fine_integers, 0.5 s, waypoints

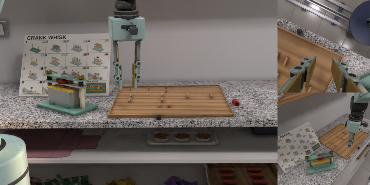R 58 -578 133, 2 1 -100, 38 92 2, 42. Base. Camera -1131 209 492, 79 -55 -27, -58 -81 -3
5819,-57785,13272,6048,30604,277,4185,0,0,0

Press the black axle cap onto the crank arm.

-5178,-63577,5615,10731,29548,-40,4184,7,-5,0
